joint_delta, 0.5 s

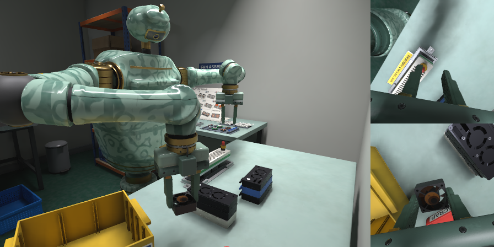R joints 90 66 -88 113 -127 103 53, 444 -320 909, -1 1 -100, 61 79 1, 49. L joints 102 50 -86 131 131 -113 -136, 376 180 986, 1 -1 -100, 97 26 1, 36. Torso joints 288. Base. Camera 671 -682 1179, -50 84 -22, 86 51 -1

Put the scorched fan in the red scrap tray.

R535385473186536486148487 L500500500500500500499500 B500500500
